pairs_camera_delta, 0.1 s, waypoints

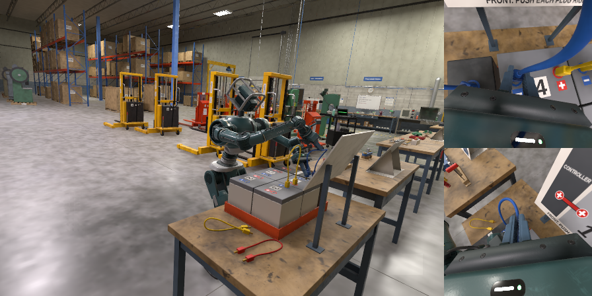R 551 -1 1389, 68 64 35, 26 23 -94, 6. L 495 146 1419, 23 87 -44, -92 5 -39, 19. Base. Camera 665, 7 -97 -22

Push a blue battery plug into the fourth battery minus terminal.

R: position x=-20 y=-3 z=+5 rotation rx=+0.1 ry=+0.1 rz=+0.5 grip=-6 | L: position x=-3 y=+1 z=+1 rotation rx=-0.6 ry=+0.0 rz=-0.2 grip=-19 | base forward=+0 left=+0 turn_left=+0.0
